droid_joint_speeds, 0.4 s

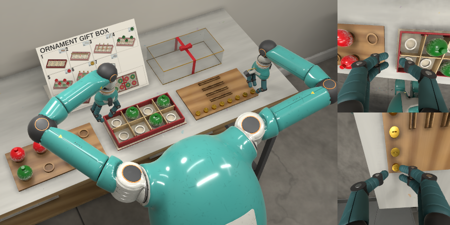R joints 129 124 -105 114 100 -83 15, 374 -501 51, 2 0 -100, 100 -1 2, 23, tips 0 -21 145, 12 20 146, -12 19 146. L joints 122 67 -72 112 -76 99 -17, 464 160 115, 0 8 -100, 0 -100 -8, 23, tips 0 20 146, 12 -20 147, -12 -19 147. Torso joints 361. Base. Camera -585 524 1543, 53 -33 -79, -47 -88 5

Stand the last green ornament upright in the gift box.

[0.00, 0.00, 0.00, 0.00, 0.00, 0.00, 0.00, 0.82, 0.000, 0.000, 0.000, 0.000, 0.000, 0.000, 0.000, 0.000, 0.000, -0.24, 0.75, 0.11, 0.25, 0.02, -0.06, -0.52, 0.82, 0.000, 0.000, 0.000, 0.000, 0.000, 0.000, 0.000, 0.000, 0.000, 0.001, 0.000, 0.000, 0.000]
